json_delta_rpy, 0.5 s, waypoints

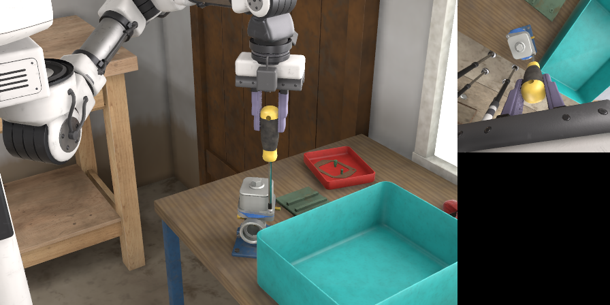R 589 -173 288, -1 0 -100, 72 -69 -1, 31. Base. Camera 25 -997 758, 44 76 -47, 86 -52 -3

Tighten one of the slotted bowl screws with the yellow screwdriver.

{"arm": {"position": {"x": -2.0, "y": 7.6, "z": 0.1}, "rotation": {"roll": -0.4, "pitch": 0.0, "yaw": -61.1}, "grip": 0.00}, "base": {"forward": 0.1, "left": 0.0, "turn_left": 0.0}}
